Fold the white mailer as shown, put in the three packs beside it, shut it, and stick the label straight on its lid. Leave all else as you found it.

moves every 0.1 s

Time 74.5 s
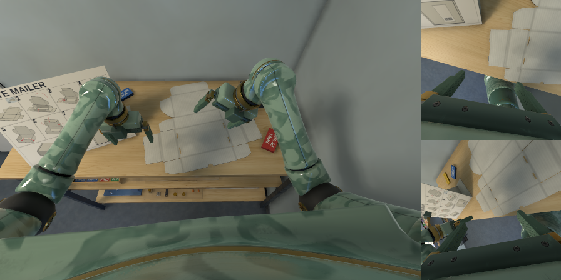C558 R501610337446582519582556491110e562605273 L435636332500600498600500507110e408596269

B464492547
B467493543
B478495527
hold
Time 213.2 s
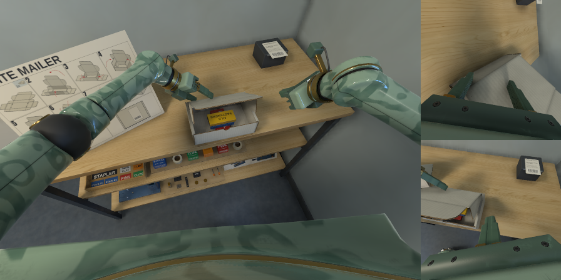C558 R554600353475576560581482556000e622569272 L494627372565574515574442466075e430573299

R500484496489487491500
R501484496488487491500
R500485495488487491500
R493490491489486493500
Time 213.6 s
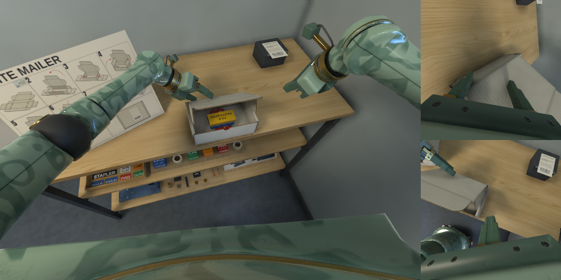C558 R554593351477588542566483573000e620562281 L494627372565574515574442466075e430573298

R485495487489485496500
R481497485489484498500
R480497485489484499500
R481498486489484499500
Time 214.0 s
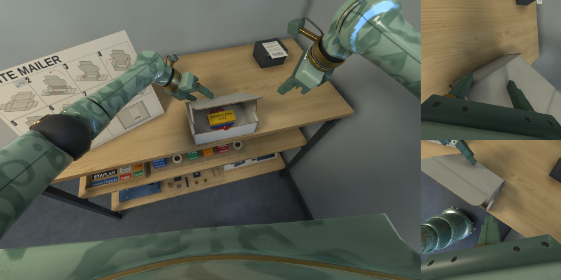C558 R548591345473594522547493588000e616560288 L494627372565574515574442466075e430573298

R481498485489484498500
R481497485489484498500
R481496485489484498500
R482497485488484499500
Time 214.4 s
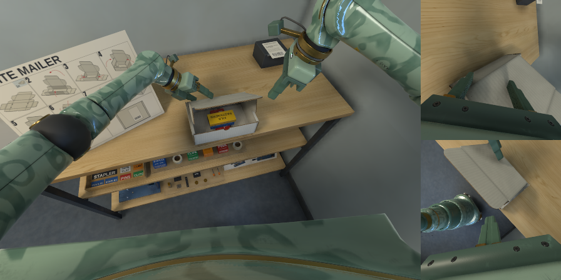C558 R540590340473596501526506596000e609558295 L494627372565574515574442466075e430573298

R481497485488484499500
R471498488489485501500
R460498492489485503500
R454499494488485504500
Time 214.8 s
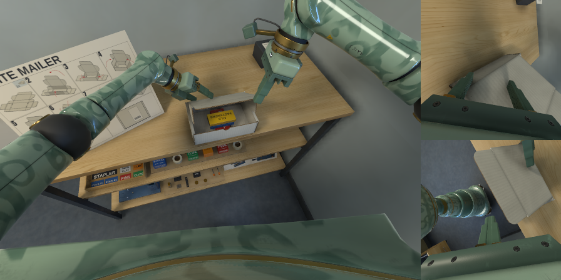C558 R528590335474594479503523597000e598556304 L494627372565574515574442466075e430573299

R453498494488485504500e454502522
R454498494488486504500
R457498494489487505500
R472499496493492503500
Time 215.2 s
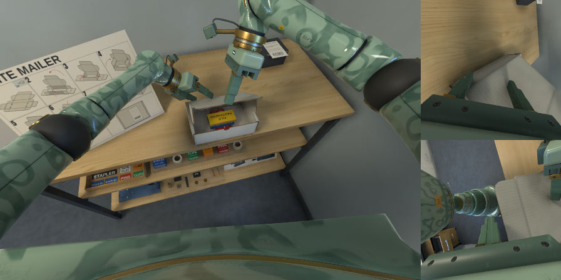C558 R509589333475587457482539590000e579556313 L494626372565574515574442466075e430573298

hold
hold
hold
R502509495
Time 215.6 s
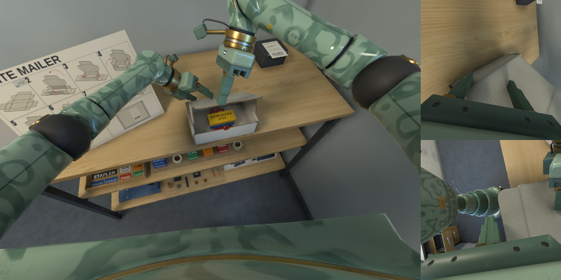C558 R506589333476586455479541589000e576555313 L494626372565574515574442466075e430573298

R502518492
R502522495
R501520501
R499518503
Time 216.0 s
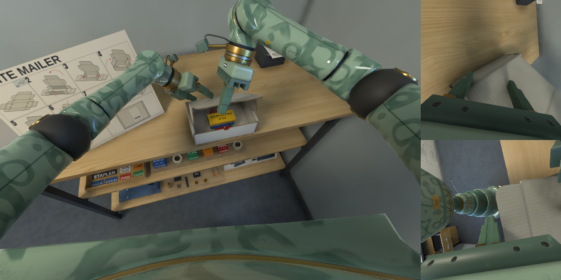C558 R507597331475586455479541589000e577561311 L494626372565574515574442466075e430573298

R499517503501500500500
R500519500504500501500
R501523498508501502500e506523488
R501528499512501503500e508529484
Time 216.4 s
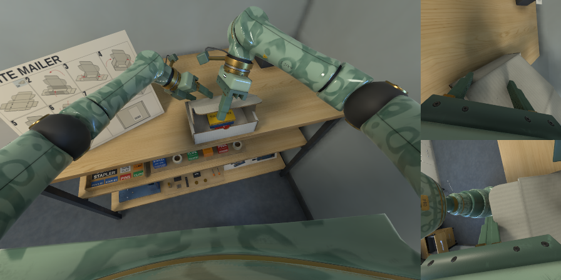C558 R507604331474588459479536591000e577567309 L494626373565574516574442466076e430573299

R500530502514501503500e508530481
R499530506516500503500
R498527509517500504500
R497524511518501504500
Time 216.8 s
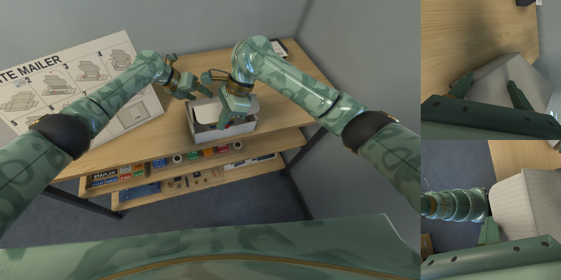C558 R507616332470593479477515596000e581578301 L494626373565574516574442466075e430573299

R497520513518501505500
R497516515519500505500
R497511514518500504500
R500500501514500503500
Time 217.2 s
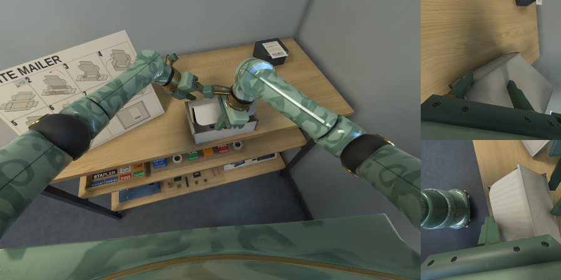C558 R505623337464593503477488597000e582587293 L494626373565574516574442466075e430573299

R503490488510500502500
R505483482509500502500e516505487
R504480482510500503500
R503477485512500503500
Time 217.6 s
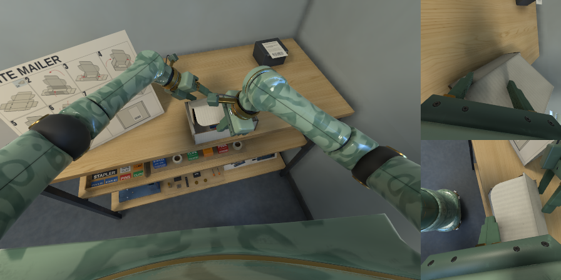C558 R507617332461590517478473594000e588589288 L494626372565574516574442466075e430573299

R503475487513500503500
R502473490515500503500
R501474493515500504500
R501483496510500503500
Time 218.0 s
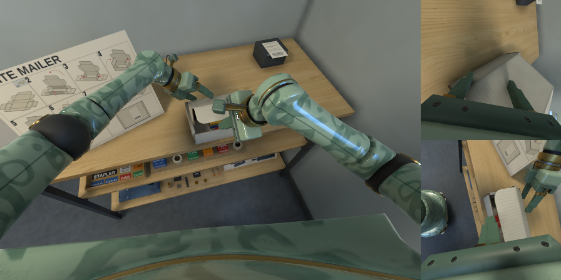C558 R508606328457583535480453586000e593589284 L494626372565574515574442466075e430573299

R500493498504500501500
hold
hold
hold
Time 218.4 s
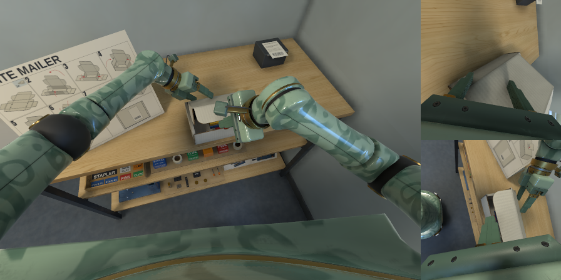C558 R508605327456581538481450584000e594589283 L494626372565574515574442466075e430573298

hold
R497496509501500500540
R495491519502499501540
R493489524503499501538e489497511
